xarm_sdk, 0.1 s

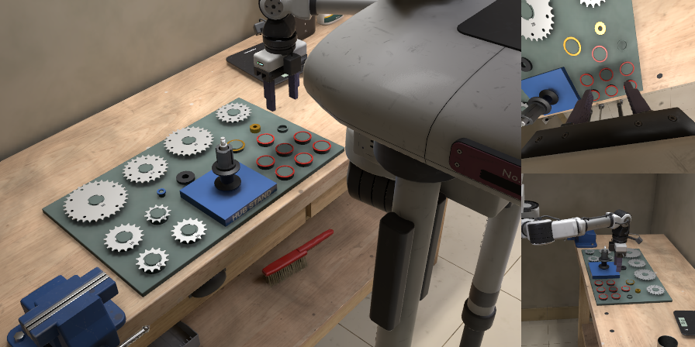R 645 -195 147, -1 0 -100, -5 -100 0, 57. Base. Camera -149 628 840, 57 -54 -62, -71 -70 -6
arm.set_servo_cartesian([645.1, -195.0, 146.6, -179.9, 0.3, -3.1])
arm.set_gripper_position(438)
base.move(0.0, 0.0, 0.0)

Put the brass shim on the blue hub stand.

arm.set_servo_cartesian([682.8, -162.9, 121.2, -179.6, -0.2, -3.8])
